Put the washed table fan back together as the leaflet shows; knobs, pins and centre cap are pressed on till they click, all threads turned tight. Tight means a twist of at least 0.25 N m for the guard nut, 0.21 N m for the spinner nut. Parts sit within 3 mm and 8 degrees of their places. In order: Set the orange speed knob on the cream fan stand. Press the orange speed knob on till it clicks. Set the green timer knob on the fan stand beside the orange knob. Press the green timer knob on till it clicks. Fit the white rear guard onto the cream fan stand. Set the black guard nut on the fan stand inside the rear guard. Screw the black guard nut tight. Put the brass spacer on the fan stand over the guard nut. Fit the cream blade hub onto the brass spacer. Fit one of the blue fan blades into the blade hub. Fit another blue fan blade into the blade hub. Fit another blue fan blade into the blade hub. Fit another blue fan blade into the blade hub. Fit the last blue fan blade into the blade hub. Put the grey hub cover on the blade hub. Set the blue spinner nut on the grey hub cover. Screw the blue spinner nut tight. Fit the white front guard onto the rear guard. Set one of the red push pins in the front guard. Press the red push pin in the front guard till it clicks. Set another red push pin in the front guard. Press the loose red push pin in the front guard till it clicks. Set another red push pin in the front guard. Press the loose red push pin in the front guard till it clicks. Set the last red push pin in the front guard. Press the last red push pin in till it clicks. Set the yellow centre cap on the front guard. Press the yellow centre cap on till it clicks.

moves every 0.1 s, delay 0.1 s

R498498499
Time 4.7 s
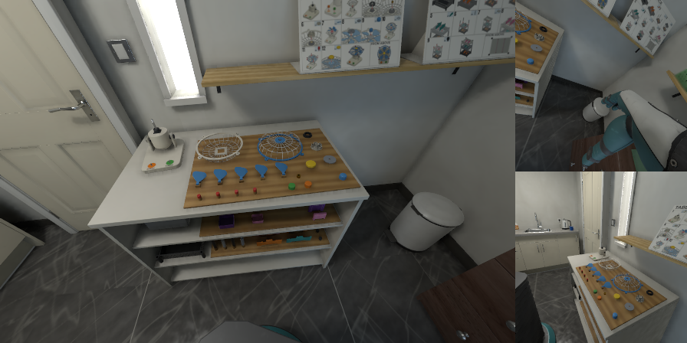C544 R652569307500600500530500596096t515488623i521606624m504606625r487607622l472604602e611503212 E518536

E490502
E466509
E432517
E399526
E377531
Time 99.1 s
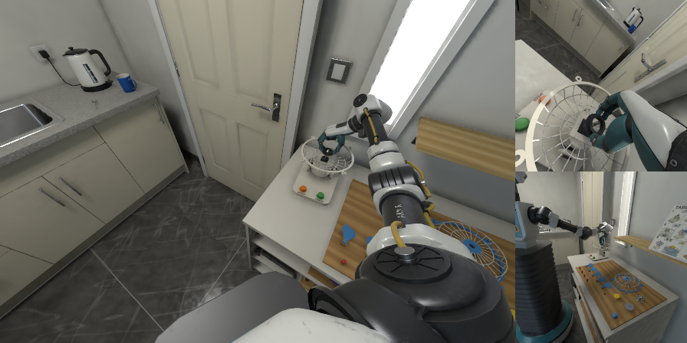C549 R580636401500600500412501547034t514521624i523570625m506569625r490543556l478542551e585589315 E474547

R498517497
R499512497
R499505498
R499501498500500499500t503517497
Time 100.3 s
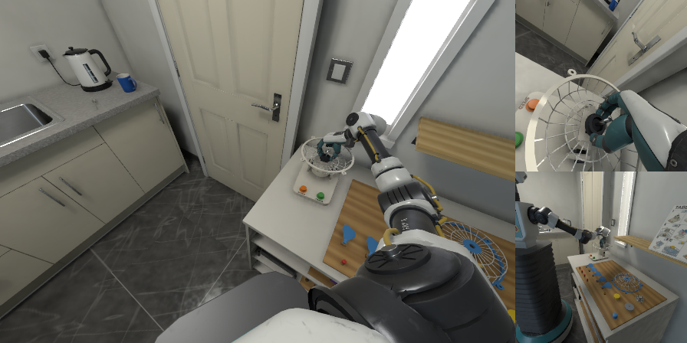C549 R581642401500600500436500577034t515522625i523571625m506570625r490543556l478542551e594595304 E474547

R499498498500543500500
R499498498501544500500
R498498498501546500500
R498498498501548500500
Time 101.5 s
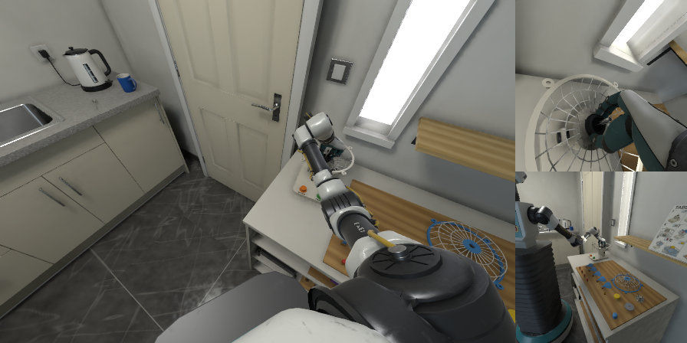C548 R581643400500600500598500519034t514521625i523570625m506570625r490543556l478542551e557607315 E474547

R499498499500541500500
R499498498500530500500
hold
hold
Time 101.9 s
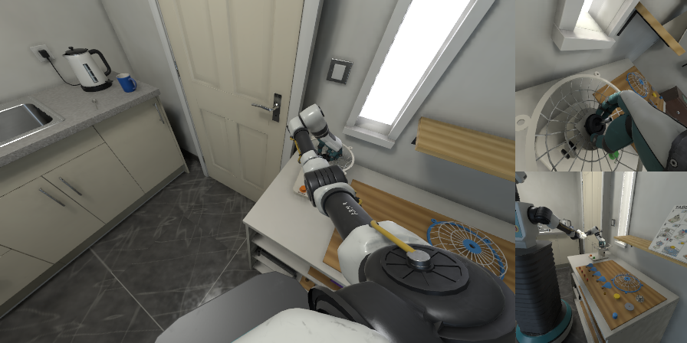C549 R581643400500600500598500480034t514521625i523570625m506570625r490543556l478542551e549597323 E474547

hold
R499498498500500500500t503511498i499495499m500493498
Rt500503500i500499500m500498500
Rt500498500i500502500m500502500
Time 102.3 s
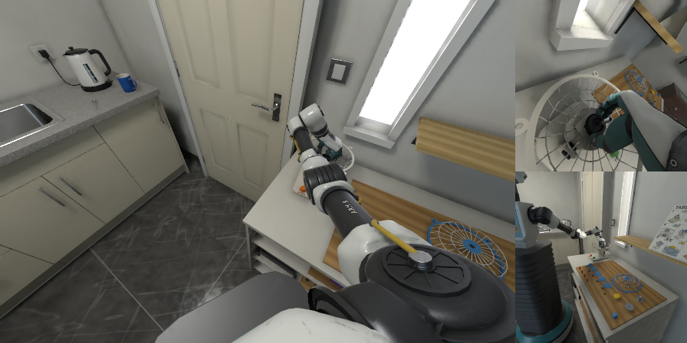C549 R581643400500600500598500479034t514521625i523570625m506570625r490543556l478542551e548596324 E474547

R499498499t499496500i500503500m500504500
Rt500493500i500506500m500506500r500500501l500500501
Rt501495499i500507500m500506500r500498504l501498503
Rt501498499i500503500r500499503l501497504
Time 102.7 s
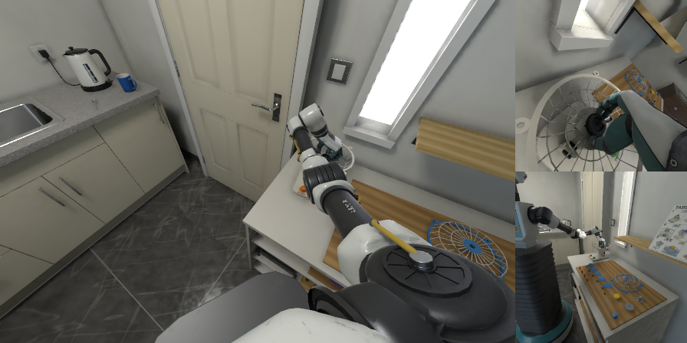C549 R580643400500600500598500479046t514515625i524577625m506576625r490542557l478541552e548596324 E474547

Rm500501500r500498506l500499504
Rt501501500r500499505l500500502
R500497498r500500504l500500502
R500497498500496500500r500500502
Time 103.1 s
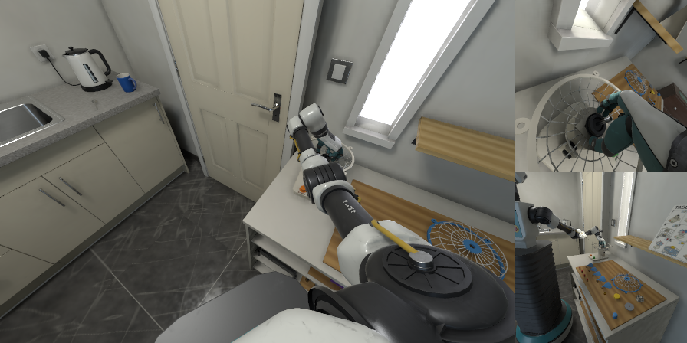C549 R580643400500600500598500479047t515515624i524577625m506577625r490540563l478540556e548596324 E474547

R500497498500484500500t500501500r500500502l500500502
R500498498500472500500
R500498497500464500500r500500502l501500502
R500498498500455500500l501499502
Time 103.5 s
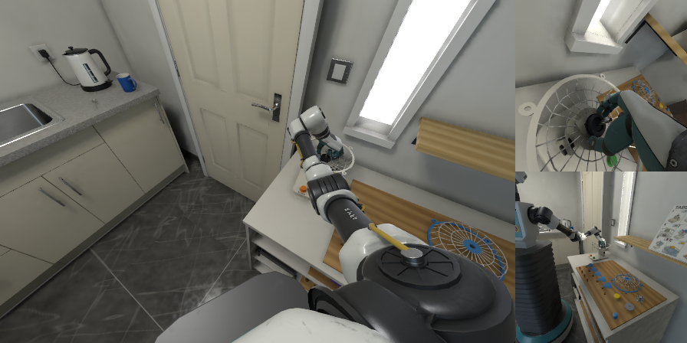C549 R581642400500600500600500508046t515516624i524577625m506577625r490540565l478540558e554605317 E474547

R500498498500446500500l501500501
R499498498500439500500l500500501
R499497498500436500500
R499497499500435500500
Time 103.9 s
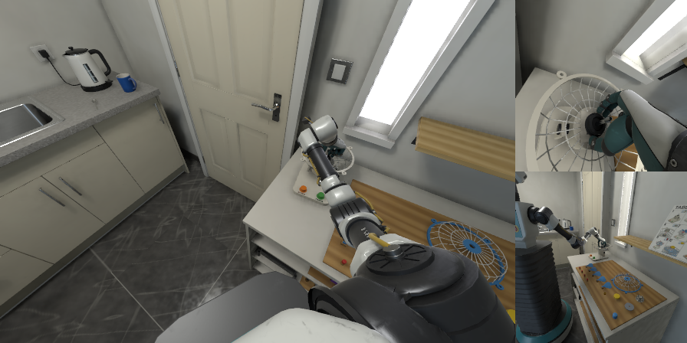C549 R581643400500600499569500572046t515516624i524577625m506577625r490540566l479539560e573612303 E474547

R499497499500436501500
R498498499500441501500
R499497499501447501500
R499497499501452501500
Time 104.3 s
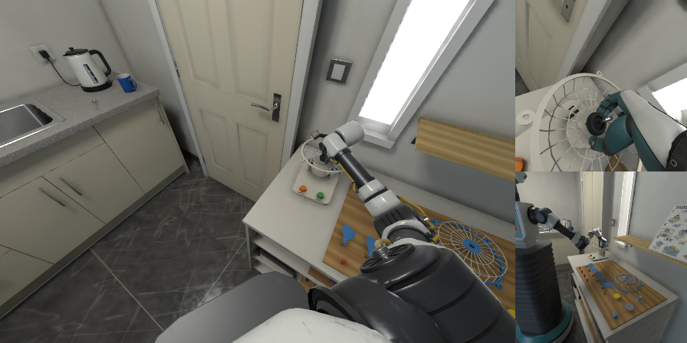C548 R580643400501600499499501600046t515516624i524577625m506577625r490540566l478539560e594602297 E474547

R500497500500455501500
R501498500500457501500
R501498500500457501500
R501498499500458501500
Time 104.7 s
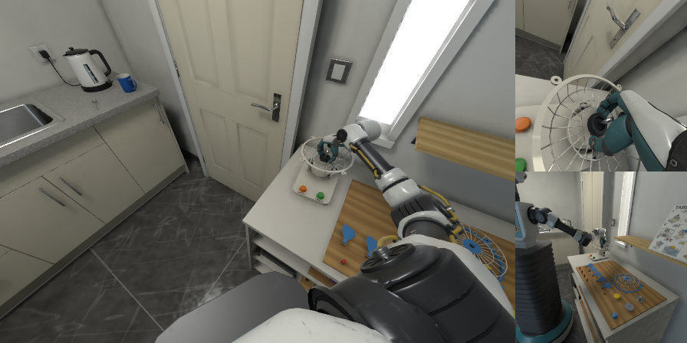C548 R581643400501600500446501584046t515516624i524577625m506577625r490540566l478539560e597595301 E474547

R499497499500458501500
R499497499500461500500
R497498498500473500500
R498498498500487500500
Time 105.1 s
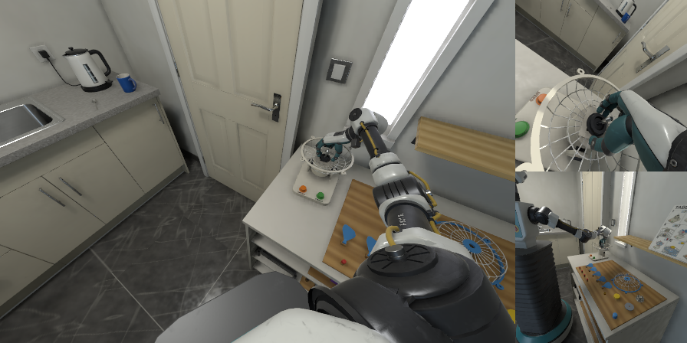C549 R581642400500600500415500552046t515516624i524577625m506577625r490540566l478539560e589593310 E474547

R499498497
Rt500505500i500496500m500495500
hold
Ri500496500m500495500
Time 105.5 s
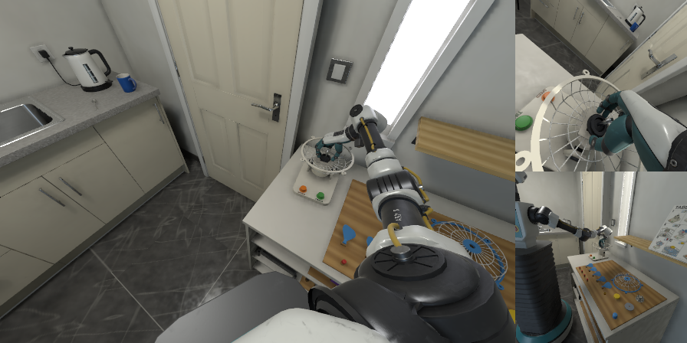C549 R580642400500600500412500547040t515519624i524574625m506575625r490540566l478539560e585591314 E474547

Rt500504500i500496501m501500500
R500499498
Rt500500501i500496500m500501500
Rt500502499i500498499m500497499
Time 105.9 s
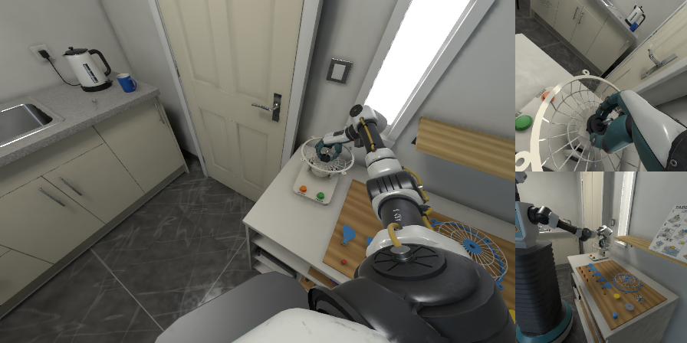C549 R580642400500600500412500547037t515522624i524572626m507575626r490540566l478539560e585591314 E474547

Rt501509498i499495498m499493498r500500498l500500498
Rt501516496i499492498m500491497r500500497l501500497
Rt501513497m500492498
Rr500500497l501501497
Rr500500497
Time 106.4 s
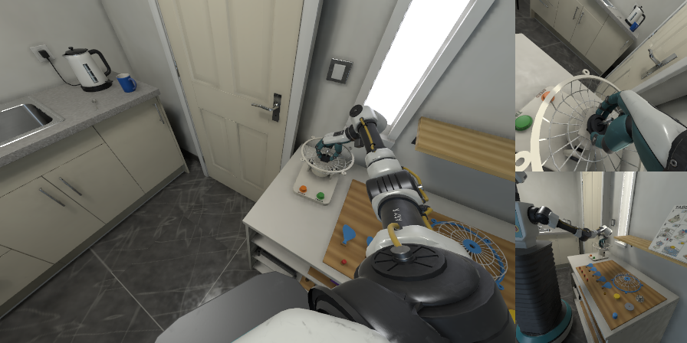C549 R580643400500600500412500547034t515523624i524571625m506573625r490540563l479540557e585591314 E474547

R500498498500502500500l500500498
R500498498500514499500r500500497l500500498
R500499498500529499500
R500499498500539499500t501515497i499491499m499491498r500500497l500501498
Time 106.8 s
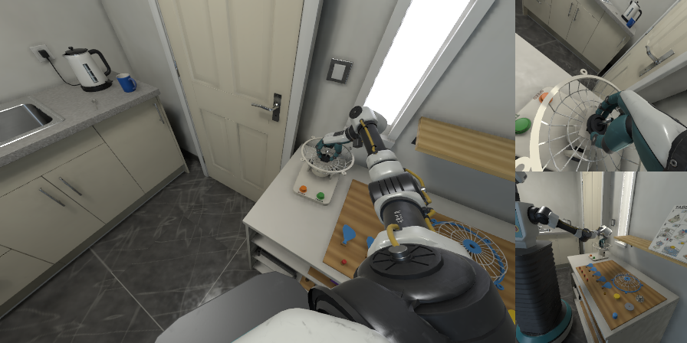C549 R581643400501600499420501560034t515523624i524571625m507573625r490540560l479540554e590593308 E474547

R500499498501542500500r500501497l500501498
R500499498501543500500
R499499498501543500500i498491498m500491498l500501498
R499499498500544500500r499501499
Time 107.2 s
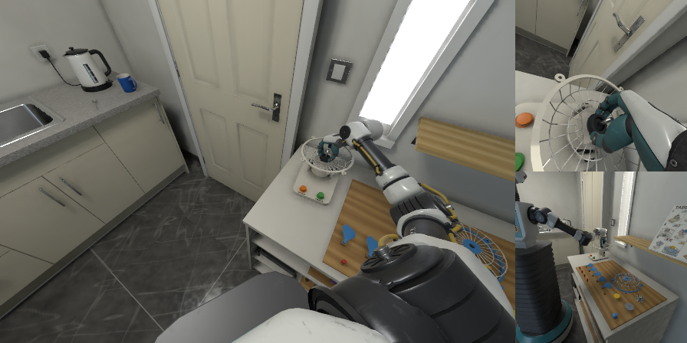C548 R580643400500600500462500592033t515524624i524571626m506573625r491541557l478541552e598596298 E474547

R500499498500546500500
R500499498500550500500
R501500498500556500500r500502499
R501500498500561500500
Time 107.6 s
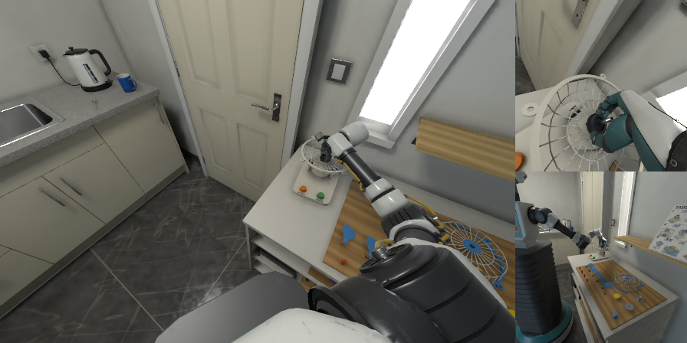C549 R580643400499600500522500597033t516524624i524572626m506573625r490542556l478542551e590606297 E474547

R501499498499564500500
R501500497499565499500t498514497i498490498
R501500497499565499500
R500499496499562499500
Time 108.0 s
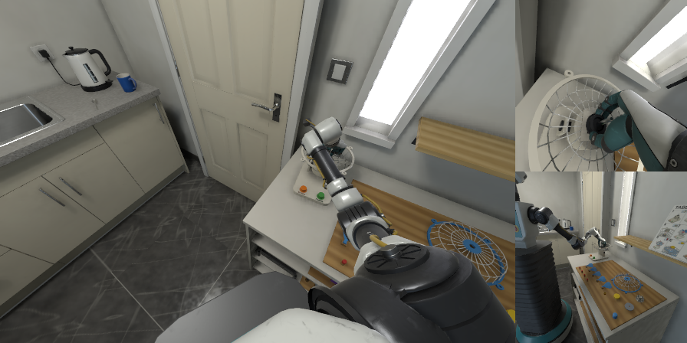C549 R581643400499600501586500550033t517523625i524571626m506572625r490543556l478542551e566612308 E474547

R500499496499554500500
R500499496499545500500t497516496i499492498m500494498
R500499496499539500500
R500499495499527500500
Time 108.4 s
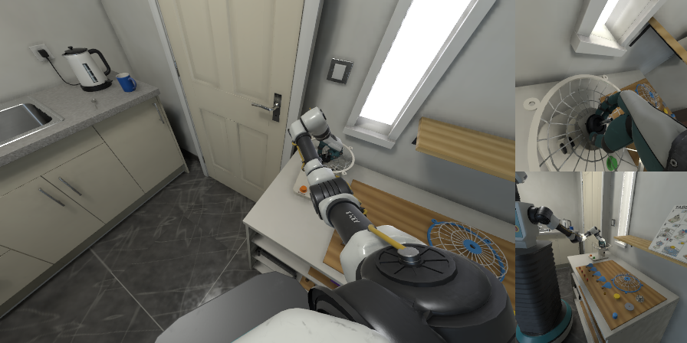C549 R581643400500600501600500491033t516522625i524570625m506571625r490543556l478542551e551600321 E474547

hold
hold
hold
Rt499513497i498494499m500495499
Rt499505499i499498500m500498500
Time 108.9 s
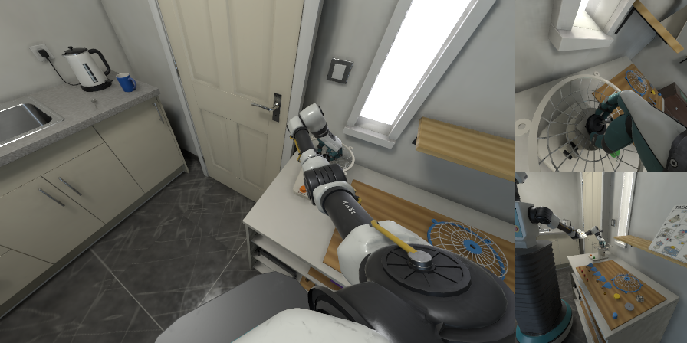C549 R581643400500600501598500479034t516522625i524570625m506571625r490543556l478542551e548596323 E474547

Rt500499500i500501500m500501500
Rt500497500i500503500m500503500
Rt499496500i500505500m500505500
Rt499495500i499506500r500499502l500499501
Rm500503500r500498506l501498505
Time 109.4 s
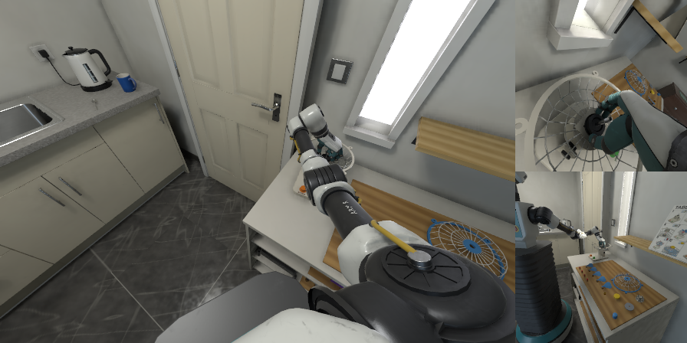C549 R581643400500600500598500479040t516519625i525573626m506574625r490543556l478542551e548597324 E474547

Rt499499500r500498504l500498504
Rr500498507l501499506
Rl500499504
R499497498500499500500i500499500r500499505l501499504
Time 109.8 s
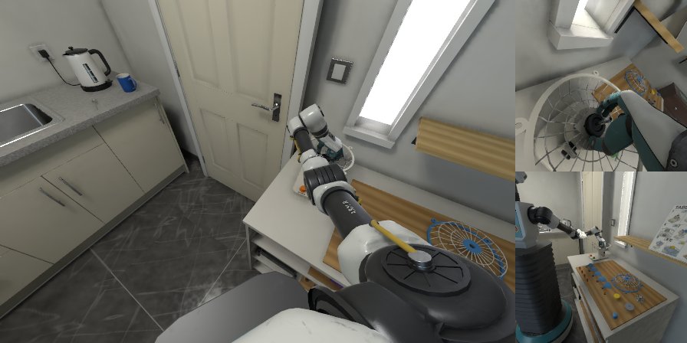C549 R581643400500600500598500479047t515516625i524578626m506577625r490540563l479540556e548596324 E474547

R500497498500488500500l500500502
R500497498500474500500
R500498498500464500500
R500498498500456500500
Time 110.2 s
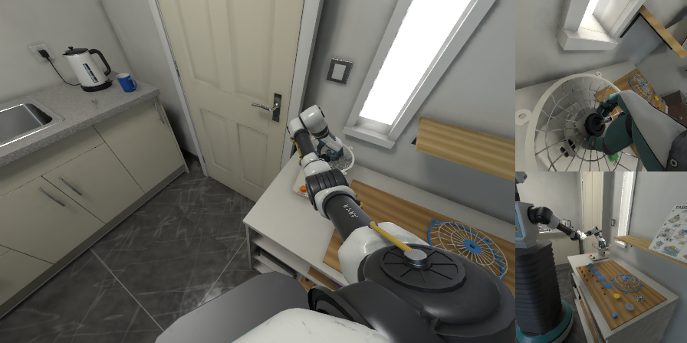C549 R581643400500600499600500499046t515516625i524577626m506577625r490540566l479539559e554605317 E474547

R500498499500447500500
R500497499501440500500
R499497499501436500500
R498497498500436500500
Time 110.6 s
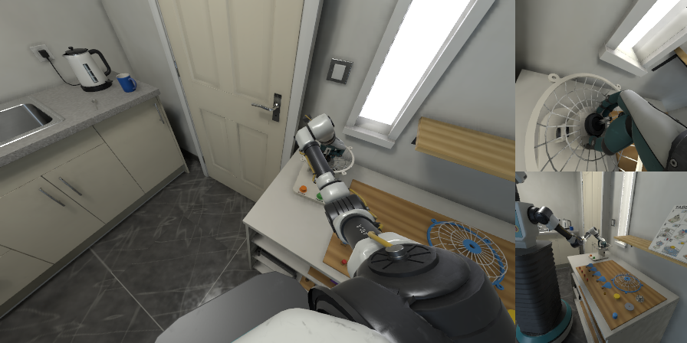C549 R581643400500600499578500562046t515516625i524577626m506577625r490540566l479539559e573612304 E474547

R498498498500436500500
R499498499500440501500
R499497499500445501500
R499497500500451501500
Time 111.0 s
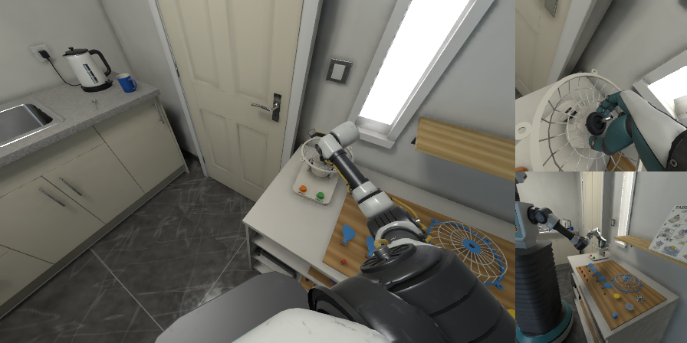C548 R580643400501600499510501599046t515516625i524577626m506577625r490540566l479539559e594603296 E474547

R500497500500454501500
R501498500500457501500
R501498500500458501500
R500498500500458501500
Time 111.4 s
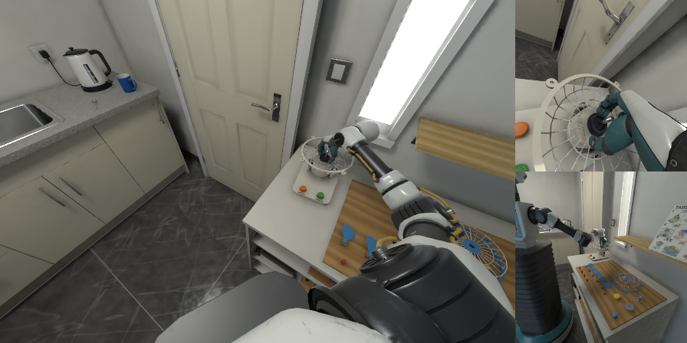C548 R580643400501600499453501588046t515516625i524577626m506577625r490540566l479539559e597595300 E474547

R499498499500458501500
R499498499500459500500
R498498498501470500500
hold
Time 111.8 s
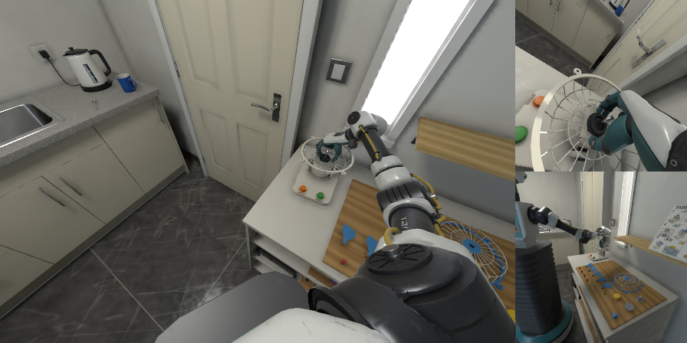C549 R581643400500600500419501558046t515516625i524577626m506577625r490540566l479539559e589593309 E474547

R499498497500496500500
Rt500504500i500496500m500497500
Rt500505500i500494500m500495500
Rt500505500i500494500
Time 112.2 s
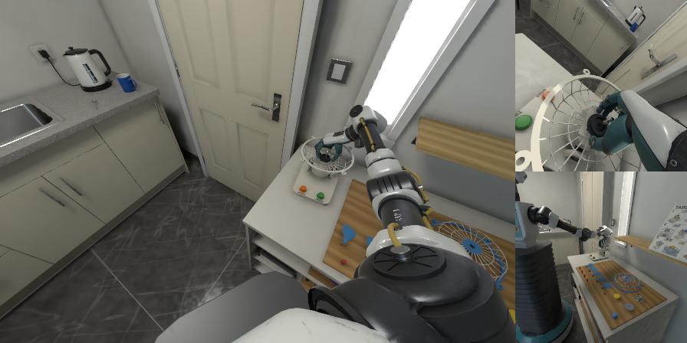C549 R580643400500600500412500547045t515517625i524576626m506577625r490540566l479539559e585591314 E474547

Rt500505500i500494500m500495500
Rt500505500i500499500m500495500
Rt500500499m500495500
Rt500503499i500497499m500499499
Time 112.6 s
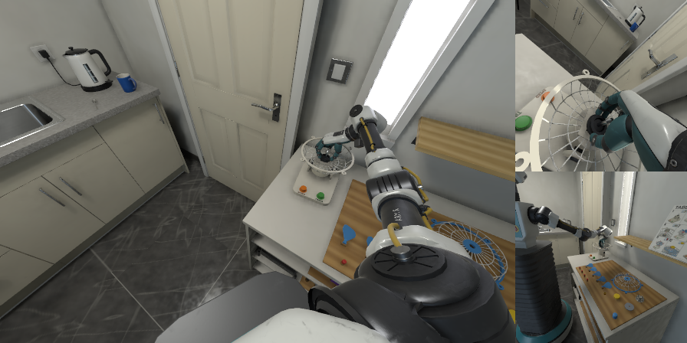C549 R580643400500600500412500547037t515521625i524572626m506573626r490540566l479539559e585591314 E474547

Rt500509498i499493498m500496498r500500499l500500499
Rt501516497i499490498m500493498r500500497l501500497
Rt501518496i498489498m500490498
Rr500500497
Rm500490497r500500497l501500498
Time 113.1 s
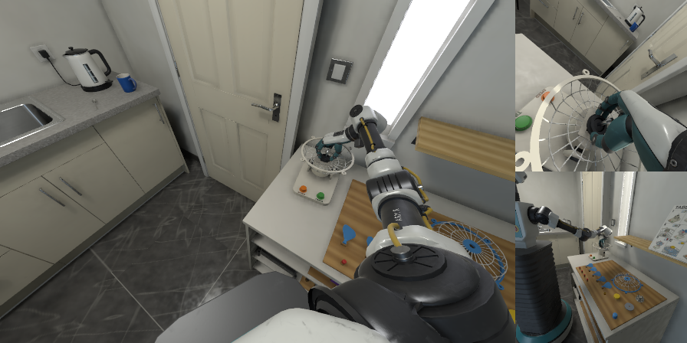C549 R580643400500600500412500547034t515523624i524570626m506573626r490540563l479539556e585591314 E474547

R500499498l500500498
R501500498500512499500r500500497l500500498
R501500498500526499500r500500497l500500498
R501500498500538499500
R501500498500541500500m499490497r500501498l500501498
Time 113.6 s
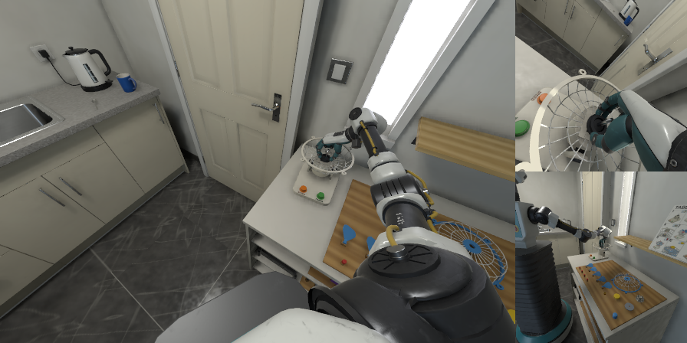C548 R581643400500600500423500563034t515523624i524570626m507574625r490540559l479539554e593594306 E474547

R501500498500542500500
R500500498500543500500
R500500498500545500500r499501499l500501499
R500500498500546500500
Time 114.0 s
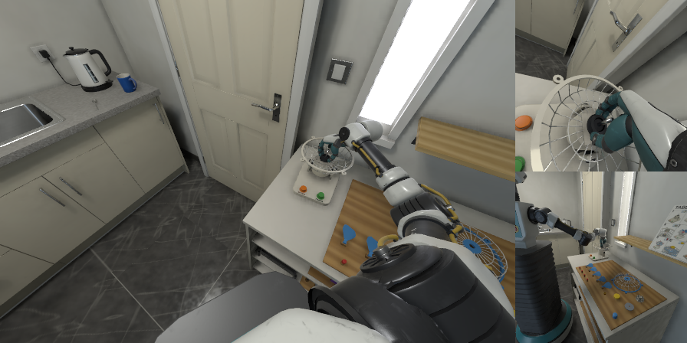C548 R580643400500600500459500591034t515523624i524571626m507574625r491540558l479540552e598596298 E474547

R501500498500549499500
R501500498499554499500i499489497r500501499l500501499
R502500497499560499500
R502500497499564500500
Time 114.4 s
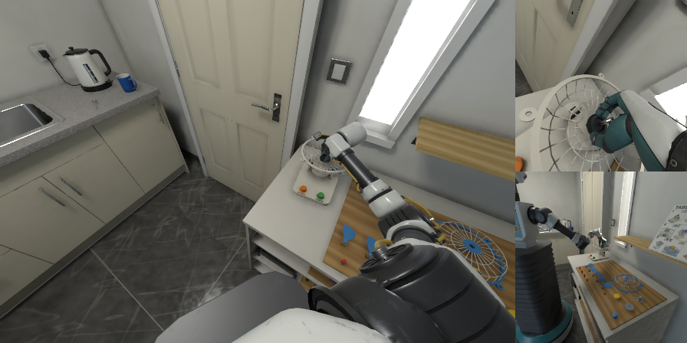C549 R580643400500600500528500596034t516523624i524571626m507574625r490542557l478542551e585609298 E474547

R502500496499566500500t499516496r500502499
R501500496499565500500
R501500496499564499500
R500499496499556499500
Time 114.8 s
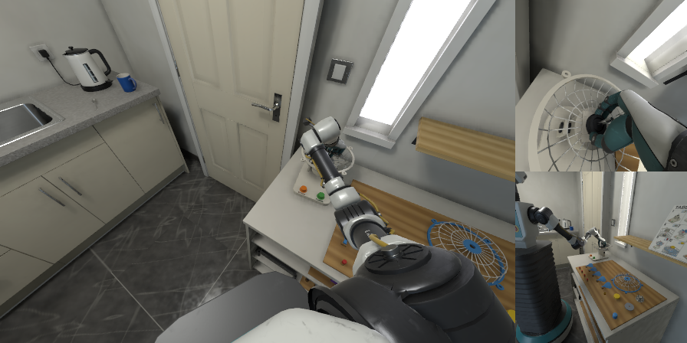C549 R581643400499600501589501545034t517522624i525570625m506573625r490543556l478542551e562610311 E474547

R500499495499547499500
R500499495499541500500
R500499495499530500500
R500499495499517500500t498518496i498492499m500492498
